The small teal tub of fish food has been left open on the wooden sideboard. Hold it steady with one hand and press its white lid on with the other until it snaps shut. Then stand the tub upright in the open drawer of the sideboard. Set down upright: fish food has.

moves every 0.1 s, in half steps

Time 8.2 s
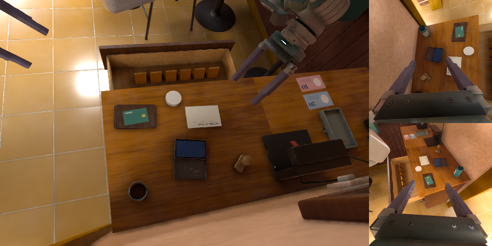C567 R439615336580559487481505402080e385601394 L559617322453576456467531589080e585603395

hold
R500504500 L500504500
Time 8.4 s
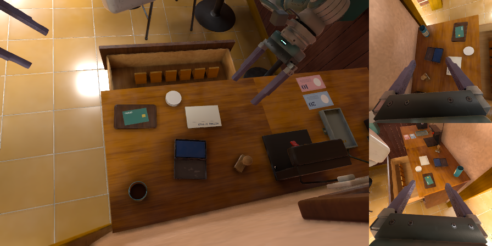C567 R439615336580559487481505402080e385601394 L559617322453576456467531589080e585603395

R500516500e500516500 L500516500e500516500
R500532500e500534500 L500532500e500534500
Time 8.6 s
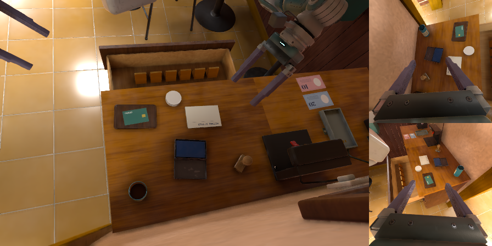C567 R439617336580559487481505402080e385602394 L559619322453576456467531589080e585604395

R500546500e500546500 L500548500e500546500
R500554500e501550503 L500556500e498550503
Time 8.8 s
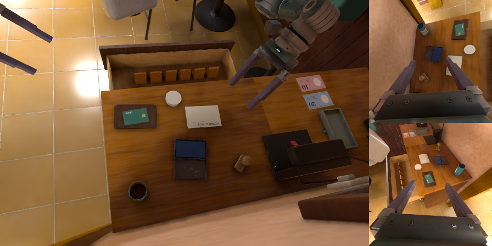C567 R439621336580559487481505402080e385607394 L559623322453576456467531589080e585608395

R500552500e501546503 L500552500e498548503
R500544500e499542502 L500542500e500542500
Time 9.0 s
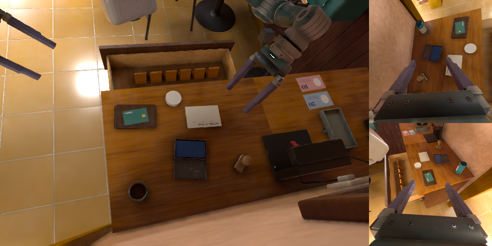C567 R439627336580559487481505402080e385612394 L559630322453576456467531589080e585614395

R500542500e500542500 L500540500e501542498
R500542500e500544500 L500542500e500544500
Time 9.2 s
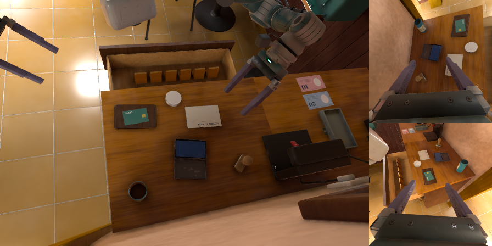C567 R439632336580559487481505402080e385616394 L559634322453576456467531589080e585618395

R500542500e500542500 L500542500e500544500
R500542500e500542500 L500542500e500542500
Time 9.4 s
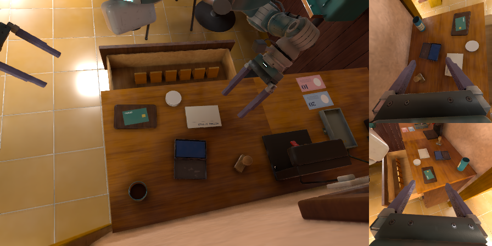C567 R439635336580559487481505402080e385620394 L559637322453576456467531589080e585622395

R500536500e499540497 L500536500e501538498
R500522500e499530497 L500522500e502528497
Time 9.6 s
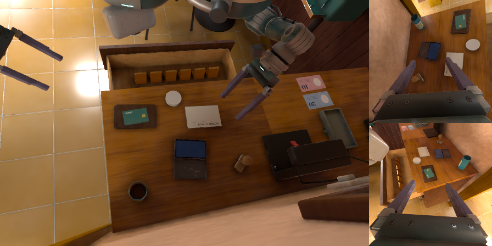C567 R439640336580559487481505402080e385625394 L559642322453576456467531589080e585627395

hold
hold
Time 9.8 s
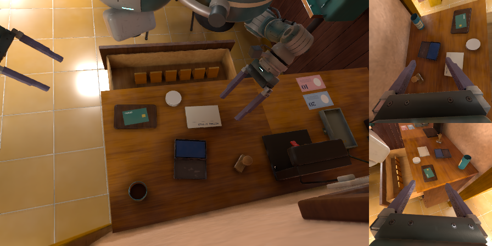C567 R439640336580559487481505402080e385626394 L559642322453576456467531589080e585628395

hold
hold
hold
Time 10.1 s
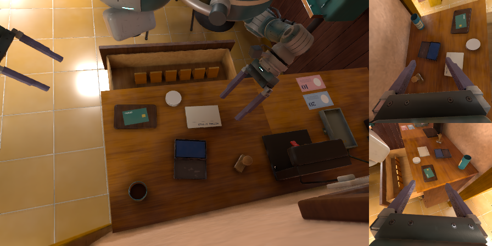C567 R439640336580559487481505402080e385626394 L559642322453576456467531589080e585628395

R511506502500500500490 L493506496502498501484
R524512507 L484512487502496504500
